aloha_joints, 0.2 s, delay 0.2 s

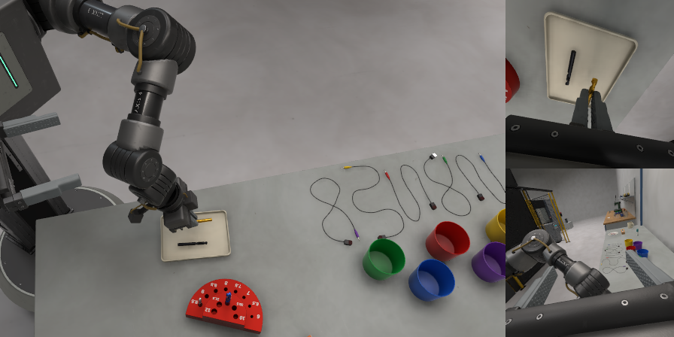R joints 85 42 -39 137 -56 -20 -56, 474 -64 456, 53 84 -7, 85 -53 -1, 110. L joints 106 -1 -123 88 -70 1 -142, 581 94 58, 26 22 -94, -65 76 0, 7. Torso joints 716. Camera 850 -242 958, -20 51 -84, 86 50 9
[1.845, -0.024, -2.143, 1.538, -1.224, 0.019, -2.472, 0.06, 1.482, 0.726, -0.689, 2.397, -0.970, -0.348, -0.980, 1.00, 0.716]

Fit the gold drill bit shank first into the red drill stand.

[1.854, 0.019, -2.118, 1.566, -1.200, 0.009, -2.447, 0.00, 1.485, 0.724, -0.691, 2.397, -0.972, -0.350, -0.979, 1.00, 0.716]
